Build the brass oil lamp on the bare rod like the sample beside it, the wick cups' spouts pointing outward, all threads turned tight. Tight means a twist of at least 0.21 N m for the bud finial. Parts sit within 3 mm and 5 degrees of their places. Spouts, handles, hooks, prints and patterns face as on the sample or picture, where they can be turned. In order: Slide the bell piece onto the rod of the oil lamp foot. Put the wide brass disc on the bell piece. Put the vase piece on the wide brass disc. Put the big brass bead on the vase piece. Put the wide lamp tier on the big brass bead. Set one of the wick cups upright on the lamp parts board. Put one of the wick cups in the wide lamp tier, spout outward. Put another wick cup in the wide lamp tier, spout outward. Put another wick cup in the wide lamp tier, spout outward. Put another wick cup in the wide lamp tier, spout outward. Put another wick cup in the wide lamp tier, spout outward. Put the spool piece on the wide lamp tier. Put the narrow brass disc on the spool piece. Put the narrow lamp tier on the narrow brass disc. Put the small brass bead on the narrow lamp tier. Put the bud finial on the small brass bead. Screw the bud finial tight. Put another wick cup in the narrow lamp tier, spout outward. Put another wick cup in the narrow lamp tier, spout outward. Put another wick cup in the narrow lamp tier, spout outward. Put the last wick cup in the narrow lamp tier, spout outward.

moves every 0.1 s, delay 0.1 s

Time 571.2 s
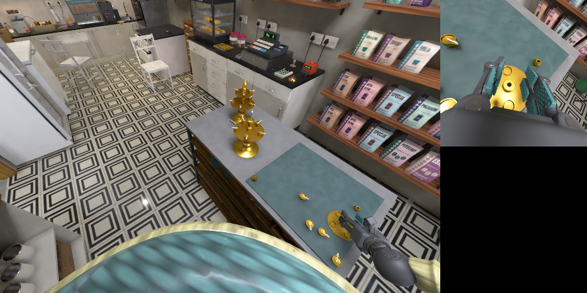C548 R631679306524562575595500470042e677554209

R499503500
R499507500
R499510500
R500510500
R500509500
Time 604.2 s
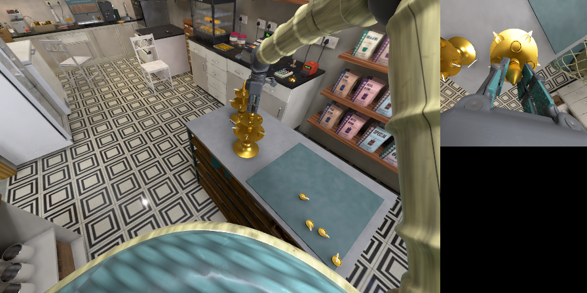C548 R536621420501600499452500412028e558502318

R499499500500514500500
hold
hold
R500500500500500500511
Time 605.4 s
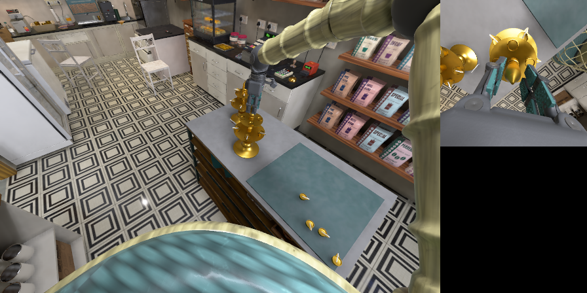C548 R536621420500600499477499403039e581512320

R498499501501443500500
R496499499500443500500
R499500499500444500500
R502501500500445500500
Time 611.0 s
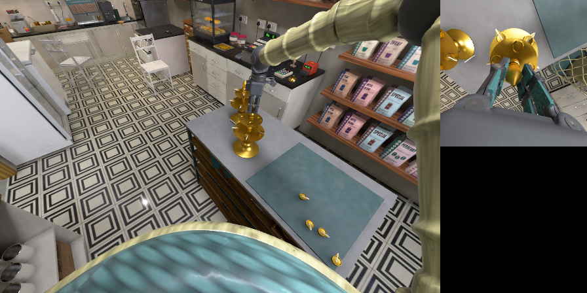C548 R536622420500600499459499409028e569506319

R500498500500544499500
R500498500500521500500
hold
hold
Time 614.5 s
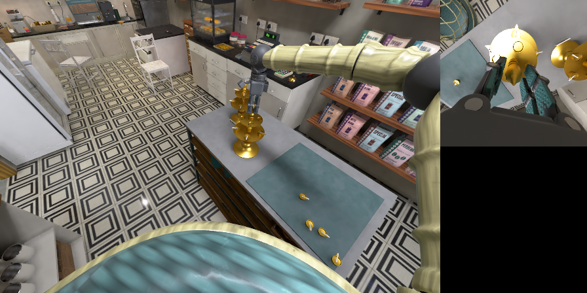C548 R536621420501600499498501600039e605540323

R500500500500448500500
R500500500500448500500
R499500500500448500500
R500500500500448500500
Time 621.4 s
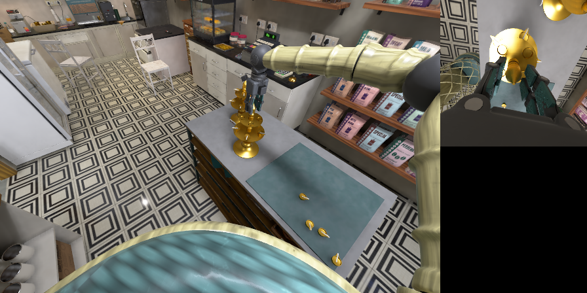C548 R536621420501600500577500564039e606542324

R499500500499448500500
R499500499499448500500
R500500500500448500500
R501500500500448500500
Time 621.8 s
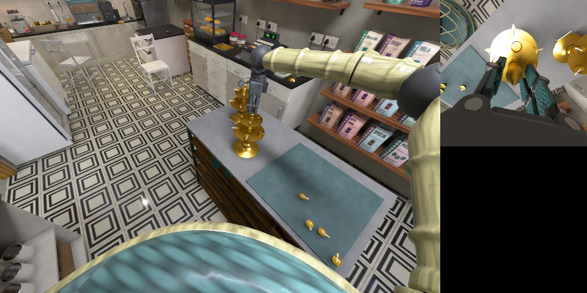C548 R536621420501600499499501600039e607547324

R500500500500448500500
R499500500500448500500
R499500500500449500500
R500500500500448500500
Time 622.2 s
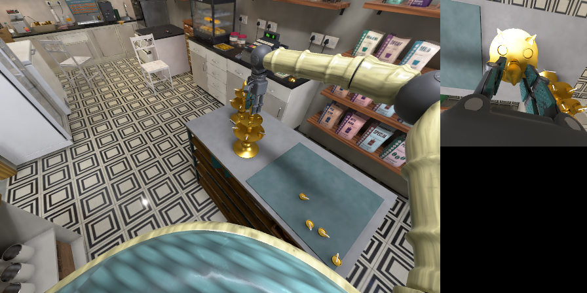C548 R536621420500600499437501577039e609551324

R500500499500448500500
R499500500500448500500
R499500500500448500500
R499500500500458500461e502514502
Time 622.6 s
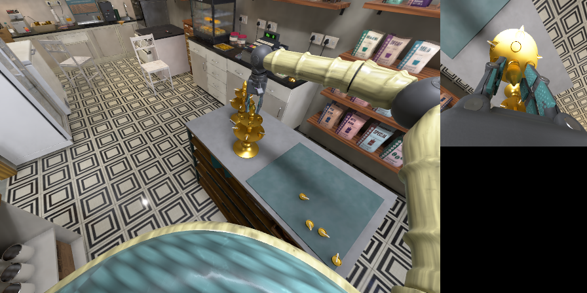C548 R536621420500600500401500510039e610554325

R500500500500478499500
hold
hold
R500500499500510500500e498488499
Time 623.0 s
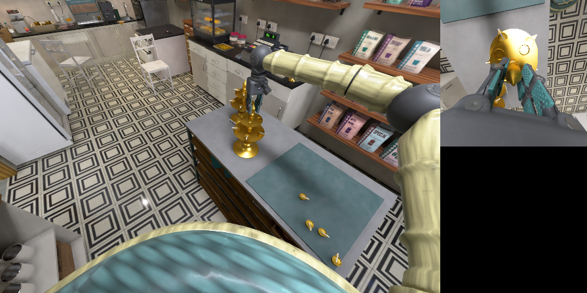C548 R536621420501600499402500481028e610557325

R500500499500530500500e495479499
R500500499500546500500
R500500499500551500500
R500500499500552500500
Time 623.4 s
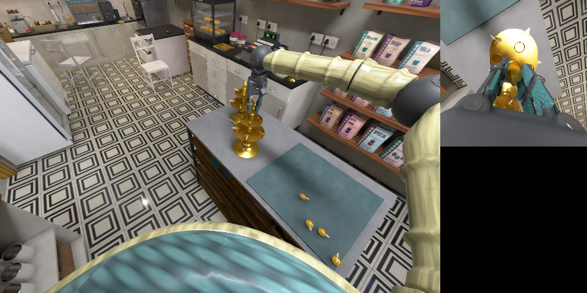C548 R536621420500600499404500529028e609550324

R500500499500552500500
R500500499500551500500
R500500499500551500500
R500499499500552500500
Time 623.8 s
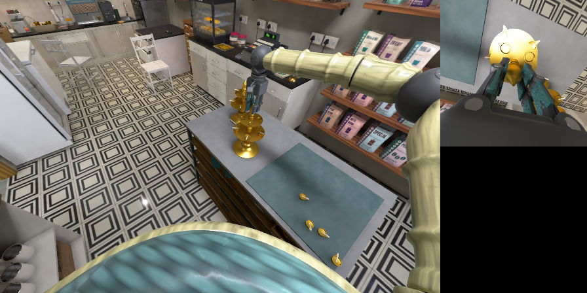C548 R536621420500600499450501587028e607546324

R500499499500552500500
R500499499500553500500
R500499499500554500500
R500499499500554500500
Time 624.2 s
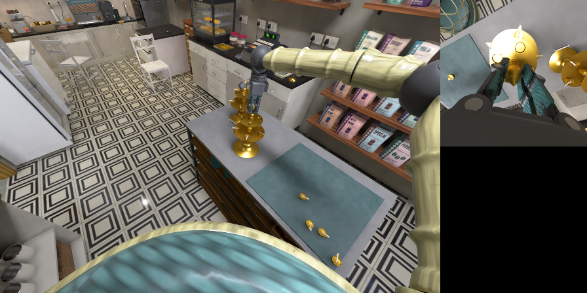C548 R536622420500600499526501597028e605542324

R500499499500554500500
R500499499500554500500e492483498
R500499499500554500500
R500499499500554499500
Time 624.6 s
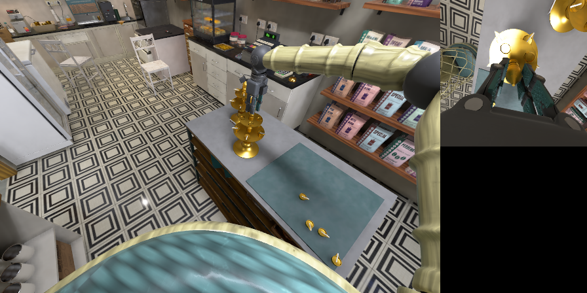C548 R536622420500600499587500549028e602535323

R500499499500554499500
R500499499500554500500
R500499499500554500500
R500499499500554499500
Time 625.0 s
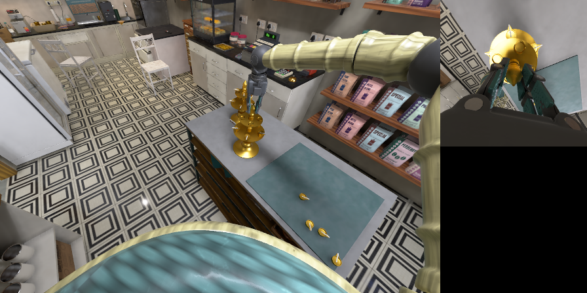C548 R536622420500600500592500462028e599529322

R500499499500554499500
R499499499500554500500
R499499499500555500500e481480498
R500499499500555500500
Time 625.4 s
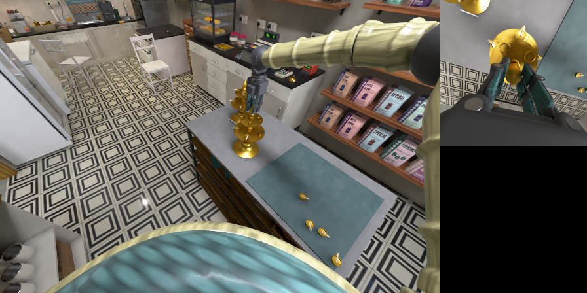C548 R536622420500600500535500406028e592522321

R499499499499556499500
R499499499499556499500
R499499499500557500500
R499499499500556500500
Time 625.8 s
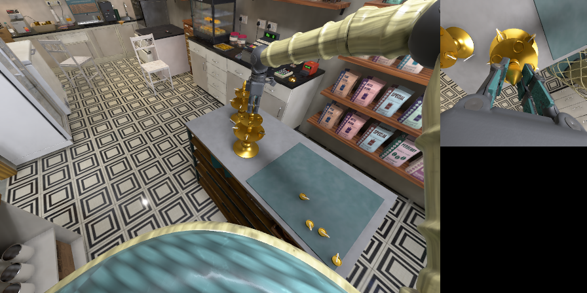C548 R536622420500600499464500407028e584514320

R500499500500539500500
R500499500500516499500
hold
hold
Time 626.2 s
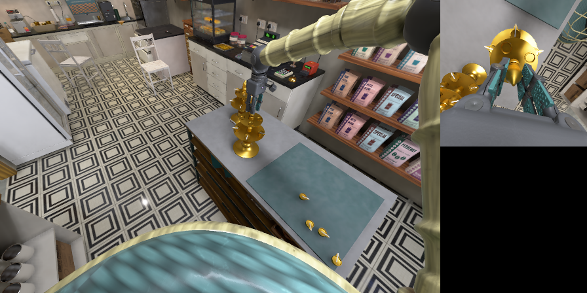C548 R536622420500600499426500433028e580511320

R499499500500500500511
hold
hold
hold
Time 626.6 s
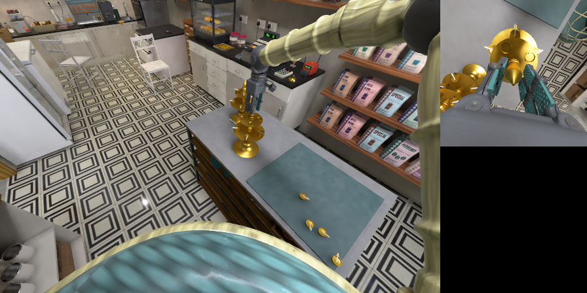C548 R536621420500600499426500433039e580511320

R500500499500498500500
R500500499500480500500
R500500499500458500500
R501500500500446500500
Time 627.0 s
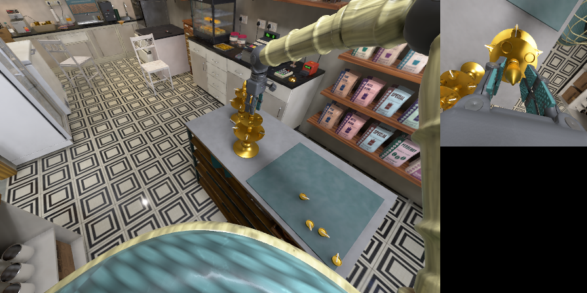C548 R536621420500600499442500419039e584514321

R501500500500444500500
R500500500500444500500
R499500500500445500500
R500500500500445500500
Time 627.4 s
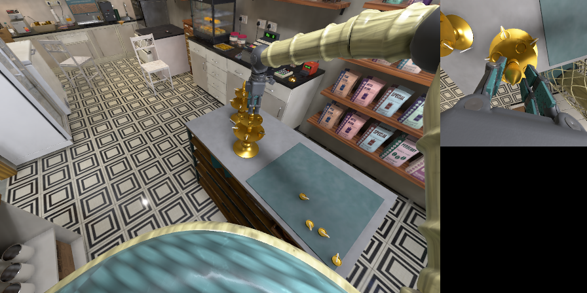C548 R536621420500600499531499405039e593522322

R500501500500445500500
R500500500500446500500
R499500500500446500500
R499500500500446500500
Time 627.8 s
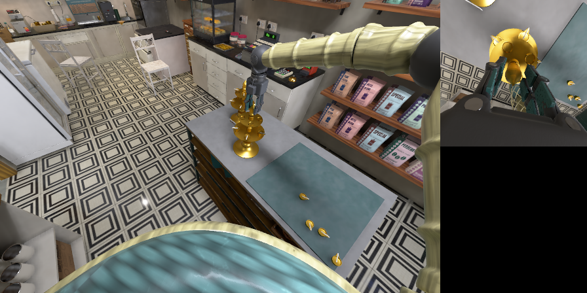C548 R536621420500600499586499448039e599530322

R500501499500446500500
R500500500500446500500
R500500500500446500500
R500500500500447500500
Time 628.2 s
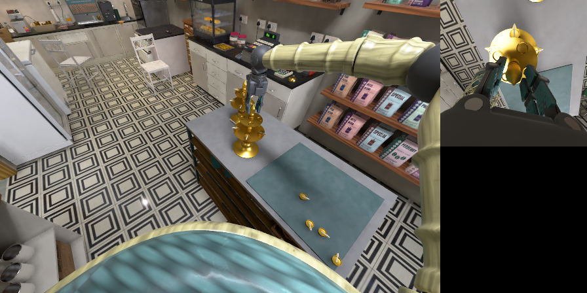C548 R536621420500600499596500527039e603537323

R500500499500448500500
R499500500500448500500
R499500500500448500500
R499500500500449500500
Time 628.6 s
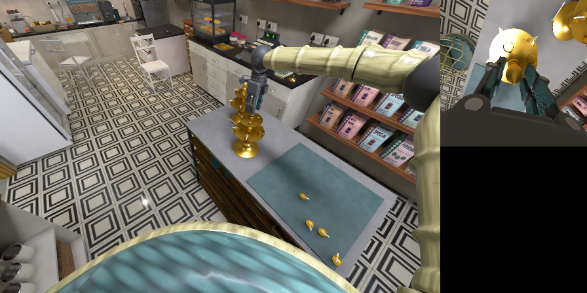C548 R536621420500600499549500587039e606542324

R500500500500449500500
R500500499500448499500
R500500500500448500500
R500501500499448500500
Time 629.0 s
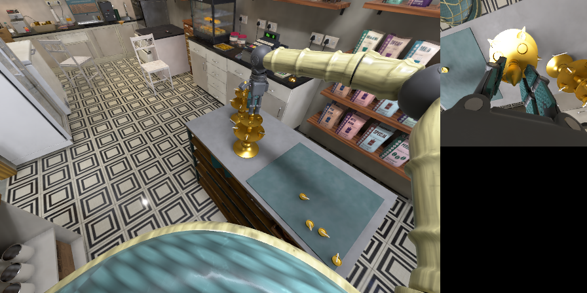C548 R536621420500600500474500597039e608547324

R500500500500448500500
R499499500500448500500
R499500499500448500500
R500500500500448500500
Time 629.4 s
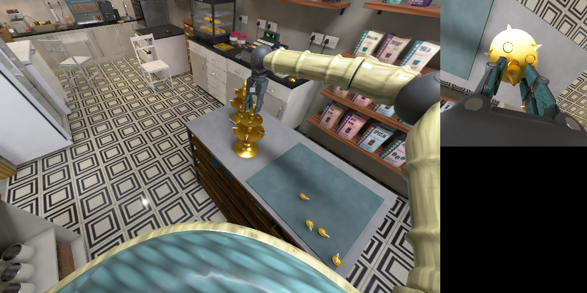C548 R536621420500600499409500542039e609551325

R500500500500448500500
R500500500500449500461e503513501
R499501500500464500500
R499500500500484500500
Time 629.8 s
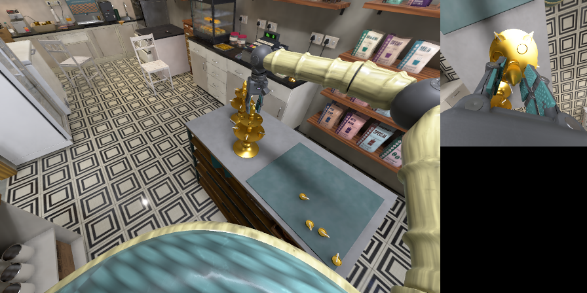C548 R536621420500600499402500478029e610556325

hold
hold
R499500500500516499500e497492500
R500500500500537499500
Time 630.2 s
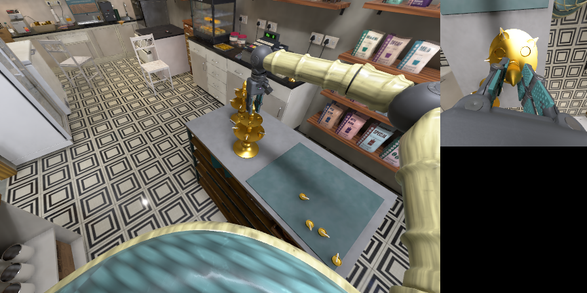C548 R536622420500600499402500480028e609555325

R500500500500549500500
R500500500500552500500
R500500500500552500500
R500500500500552500500
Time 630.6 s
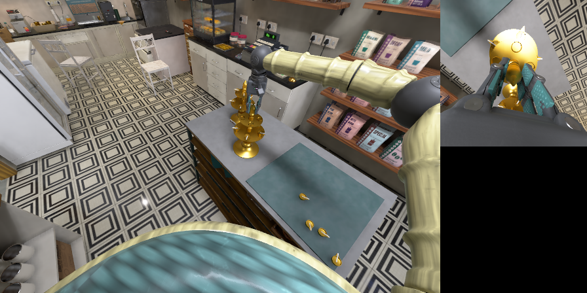C548 R536622420500600499410501544028e609551325

R500500500500552500500
R500500500500552499500
R500500499500552499500
R500500499500552500500
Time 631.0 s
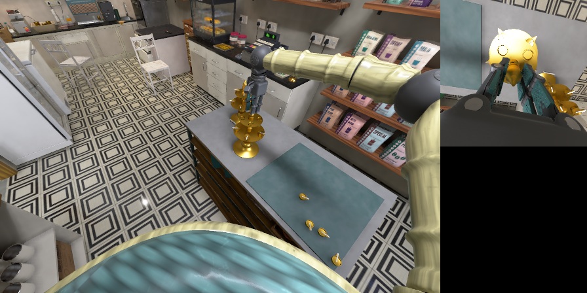C548 R536622420500600499476501597028e607547324

R500500499500552500500
R500500499500553500500
R500500499500553500500
R500500499500552499500
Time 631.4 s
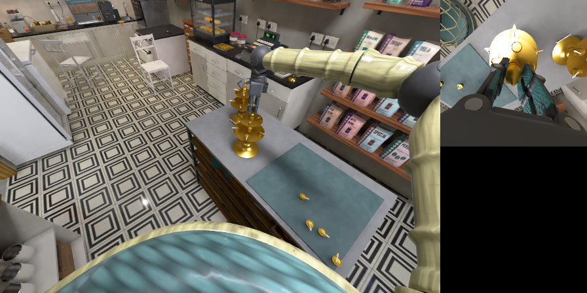C548 R536622420500600499551501586028e606542324

R500500499500552499500e492483498
R500500499500553500500
R500499499500544500500
R500499499500530500500
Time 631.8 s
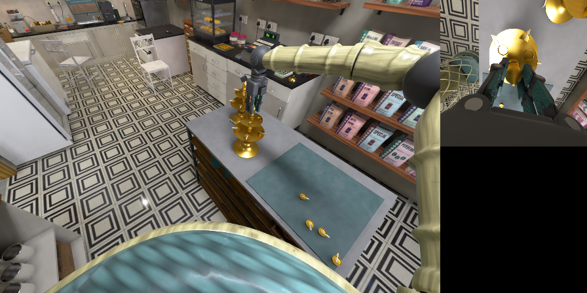C548 R536622420500600499593500536028e603536323

R500500500500488500500
hold
hold
hold
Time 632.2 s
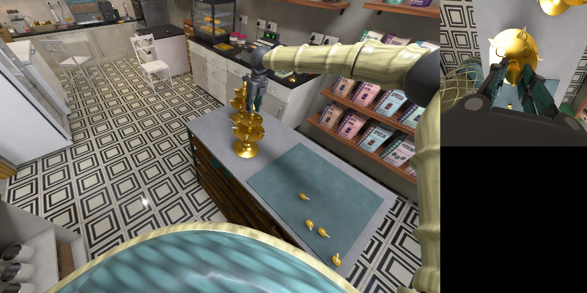C548 R536622420500600499592500540028e603537323

hold
R500500500500518500500
R500500500500537500500
R500500500500500500500
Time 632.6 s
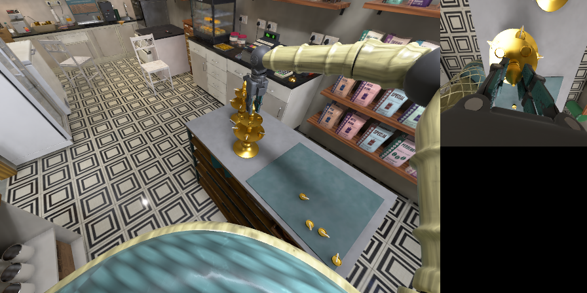C548 R536622420500600499599500515028e602536323

hold
hold
hold
hold
